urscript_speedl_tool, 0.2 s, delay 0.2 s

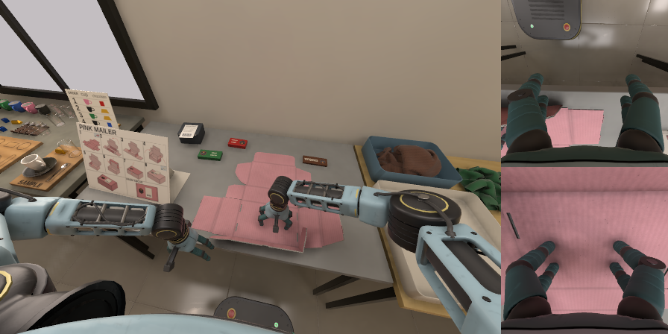R 96 669 302, 0 100 0, -99 0 16, 80, tips 19 -49 131, 19 48 130, -19 48 131, -19 -49 131. L -202 634 187, 0 100 0, -99 0 17, 112, tips 19 66 131, 19 -66 131, -19 -66 131, -19 66 131. Base. Camera 1485, 0 75 66, 100 0 0

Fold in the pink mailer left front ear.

speedl(in_tool([0.000, 0.000, 0.000, 0.00, 0.00, 0.00]), a=5) # right
rq_move(67) # right
set_thumb([-0.005, -0.001, 0.004]) # right
set_index([0.000, 0.000, 0.000]) # right
set_middle([0.000, 0.005, 0.004]) # right
set_ring([0.000, 0.000, 0.000]) # right
speedl(in_tool([-0.003, -0.004, 0.001, 0.00, 0.00, 0.00]), a=5) # left
rq_move(0) # left
set_thumb([0.000, 0.000, 0.000]) # left
set_index([0.000, 0.000, 0.000]) # left
set_middle([0.000, 0.000, 0.000]) # left
set_ring([0.000, 0.000, 0.000]) # left
set_base([0.000, 0.000, 0.00])
